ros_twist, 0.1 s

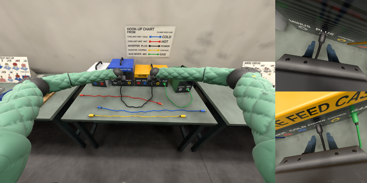R 959 -110 898, 51 -3 -86, -5 -100 0, 36. L 958 223 888, 52 5 -85, 10 -100 1, 40. Base. Head 3 40. Camera 152 6 1473, 75 4 -66, 5 -100 0

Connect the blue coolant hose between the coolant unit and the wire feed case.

right_twist: {linear: {x: -0.160, y: -0.071, z: 0.113}, angular: {x: 0.00, y: -0.02, z: -0.66}}
right_gripper: {position: 0.034}
left_twist: {linear: {x: -0.107, y: 0.010, z: 0.091}, angular: {x: -0.01, y: -0.04, z: 0.63}}
left_gripper: {position: 0.034}
cmd_vel: {linear: {x: 0.000, y: 0.000}, angular: {z: 0.00}}
head: {pan: 0.00, tilt: 0.00}
